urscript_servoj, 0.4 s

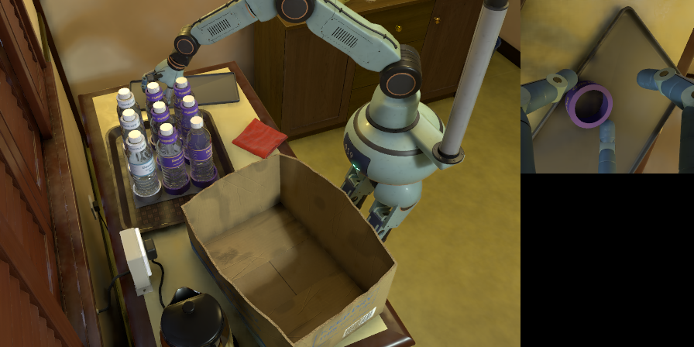R joints 32 47 73 5 26 57, 629 -397 36, 44 -27 -86, -10 -96 25, 66, tips 0 -41 147, 35 20 147, -36 21 147. Torso joints 316. Base. Camera 847 907 1021, -28 -62 -73, -91 41 0
servoj([0.5625, 0.8179, 1.2718, 0.0952, 0.4472, 0.9888])
rq_move(137)
set_thumb([0.000, -0.041, 0.147])
set_index([0.035, 0.020, 0.147])
set_middle([-0.036, 0.021, 0.147])
set_torso([0.316])
set_base([0.000, 0.000, 0.0000])

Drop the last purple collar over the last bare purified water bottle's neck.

rq_move(164)
set_thumb([0.000, -0.034, 0.146])
set_index([0.028, 0.017, 0.147])
set_middle([-0.030, 0.017, 0.147])
